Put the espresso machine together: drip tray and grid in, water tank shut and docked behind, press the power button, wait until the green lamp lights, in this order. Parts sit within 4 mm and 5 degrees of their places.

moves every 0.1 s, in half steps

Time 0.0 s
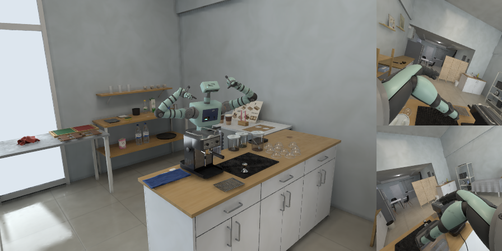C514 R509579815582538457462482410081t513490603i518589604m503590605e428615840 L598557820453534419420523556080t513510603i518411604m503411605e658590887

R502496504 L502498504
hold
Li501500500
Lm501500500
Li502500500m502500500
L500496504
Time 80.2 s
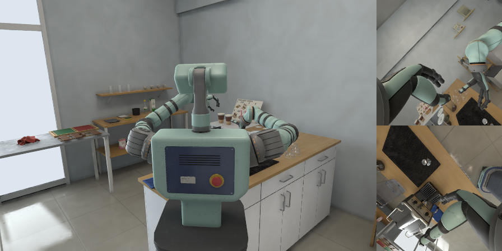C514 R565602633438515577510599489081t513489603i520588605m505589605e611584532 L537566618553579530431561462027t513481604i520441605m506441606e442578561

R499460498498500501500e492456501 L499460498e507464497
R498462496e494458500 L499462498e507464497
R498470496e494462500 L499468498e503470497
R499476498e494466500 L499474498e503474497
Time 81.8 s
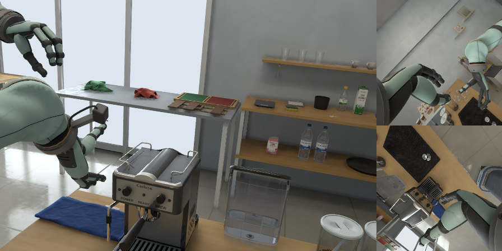C518 R461566396527515595495599486081t513489603i520588605m505589605e405543301 L434529411555579474429561535027t513481604i520441605m506441606e331540454

R488492509 B489550496
B488557496
B487561496
B487563495
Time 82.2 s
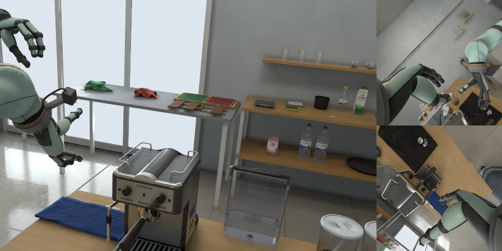C518 R444566416528515595496599485081t513489603i520588605m505589605e389543318 L417529430555579473430561536027t513481604i520441605m506441606e317540473

B487563495
B487561496
B487558496
B489554496
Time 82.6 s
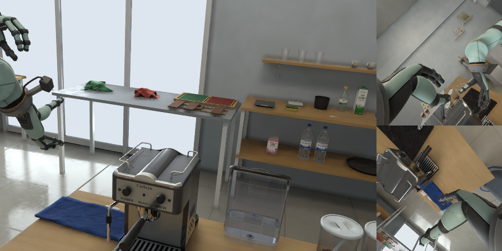C518 R428566435530516594495599485081t513489603i520588605m505589605e370543339 L400529450555579472430561537027t513481604i520441605m506441606e301540494

B490547496
B492538497
B494529498
B496519499
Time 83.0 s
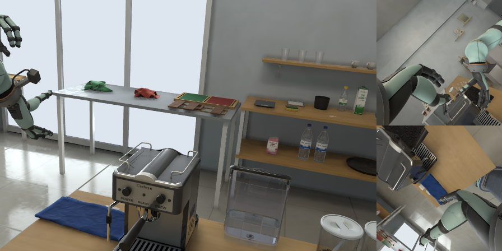C518 R418565447531516594495599485081t513489603i520588605m505589605e359543352 L390529463554579471430561537027t513481604i520441605m506441606e292540508

B498509499
B501503500
B505504500
B509508500
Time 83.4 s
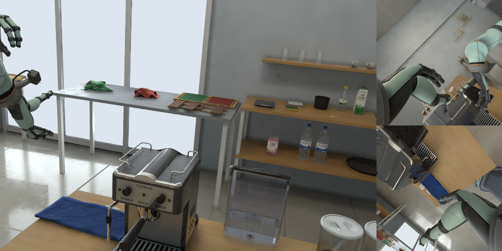C518 R419565447531515594495599486081t513489603i520588605m505589605e358543355 L391529462554579472430561538027t513481604i520441605m506441606e291540511

B512513499
B516518499
B519522499
B523525499
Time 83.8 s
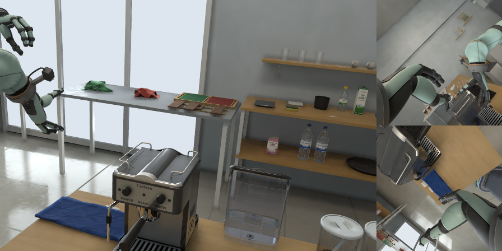C518 R421566460531516594495599485081t513489603i520588605m505589605e361543365 L394529475554579472430561538027t513481604i520441605m506441606e294540521

B526528499
B529531499
B532535499
B535538499
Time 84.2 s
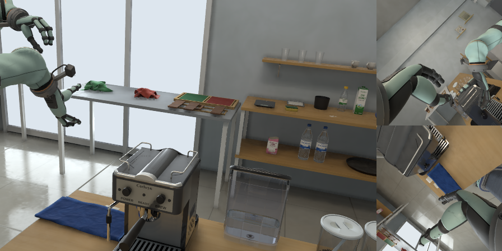C518 R428566477531515594495599486081t513489603i520588605m505589605e366543382 L401529492554579472431561538027t513481604i520441605m506441606e300540538

B538541499
B540543498
B542546498
B544548499
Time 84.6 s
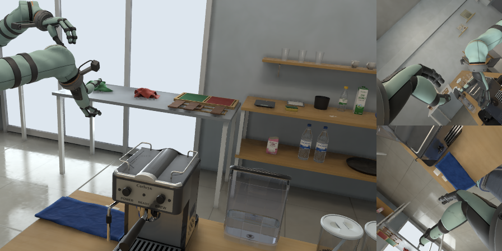C518 R436566503532515594495599485081t513489603i520588605m505589605e374543407 L409529518554579471431561538027t513481604i520441605m506441606e308540563

B546549498
B546550498
B547551498
B548552498
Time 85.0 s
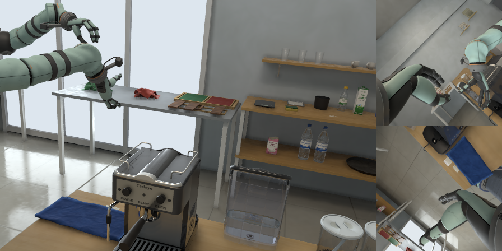C518 R446566531532515593495599485081t513489603i520588605m505589605e383543435 L419529546554579471431561539027t513481604i520441605m506441606e319540592

B549553498
B549553498
B548553498
B548552498
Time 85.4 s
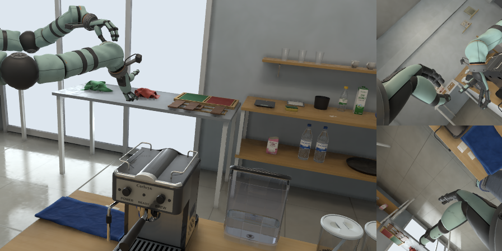C518 R457566561533516593495599485081t513489603i520588605m505589605e393543465 L430529577554579470431561539027t513481604i520441605m506441606e329540623

B547551499
B546550499
B545548498
B543546498
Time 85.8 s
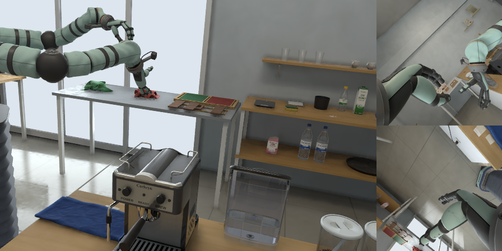C518 R467566589533516593495599485081t513489603i520588605m505589605e403543493 L440529605553579470431561539027t513481604i520441605m506441606e340540651

B541545498
B539543498
B537540499
B534537499
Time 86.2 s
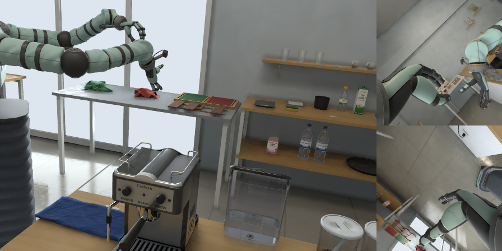C518 R475566612534516593495599485081t513489603i520588605m505589605e411543518 L448529629553579470432561540027t513481604i520441605m506441606e349540676

B531534499
B528530499
B525527499
B522523499
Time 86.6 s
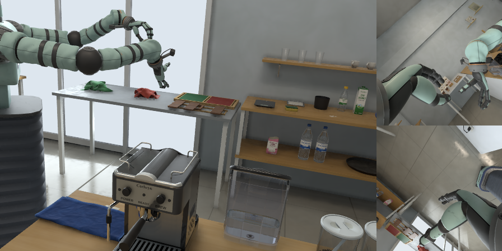C518 R481566629534516593495599485081t513489603i520588605m505589605e417543535 L455529645553579470432561540027t513481604i520441605m506441606e355540694

B518519499
B514516499
B511512500
B507508500
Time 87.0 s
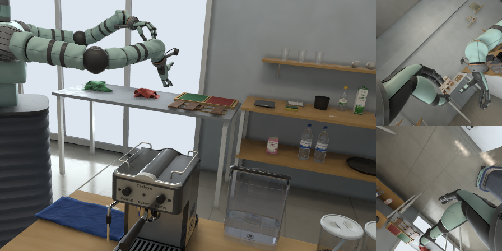C518 R484566637534516593495599485081t513489603i520588605m505589605e420543544 L458529653553579470432561540027t513481604i520441605m506441606e359540703

B503504500
B503501499
B506500497
B511500494
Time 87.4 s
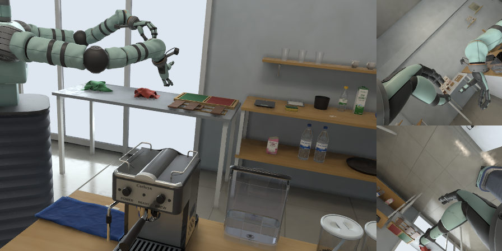C518 R485565636535515592495599486081t513489603i520588605m505589605e421543546 L458528652553579470432561541027t513481604i520441605m506441606e361540705

B517501491
B523501489
B529501487
B533502484
